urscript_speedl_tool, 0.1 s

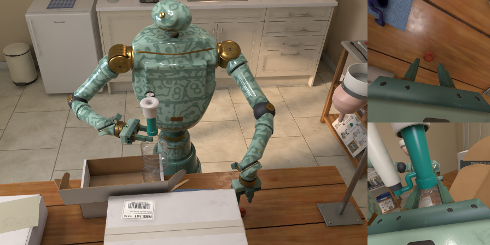R -118 959 1112, 96 -3 -27, -27 2 -96, 43. L 262 1187 960, 0 100 0, 96 0 28, 45. Base. Camera 1285, 1 63 78, 100 -1 0

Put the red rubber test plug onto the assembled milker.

speedl(in_tool([0.000, 0.000, 0.000, 0.00, 0.00, 0.00]), a=5) # right
rq_move(185) # right
speedl(in_tool([-0.014, 0.003, 0.089, 0.00, 0.00, 0.00]), a=5) # left
rq_move(150) # left
set_base([0.000, 0.000, 0.00])
